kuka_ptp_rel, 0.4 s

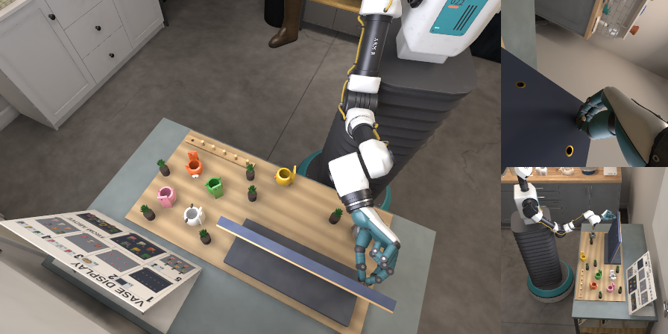R joints 31 -1 89 33 -49 -109, 705 -164 278, 94 -20 -28, 21 98 2, 0, tips 15 40 124, 24 56 125, 6 51 125, -10 43 56, -22 42 51. Torso joints 443. Base. Camera 856 -375 914, -49 -10 -86, -19 98 -1

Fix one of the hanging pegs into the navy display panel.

PTP_REL {A1 -0.23, A2 -0.12, A3 0.42, A4 -0.21, A5 -0.16, A6 0.13}
GRIP(3.8)
SET_thumb({thumb_x -1.9, thumb_y -9.6, thumb_z 1.7})
SET_index({index_x 2.1, index_y 10.9, index_z 2.9})
SET_middle({middle_x -0.2, middle_y 2.4, middle_z 0.7})
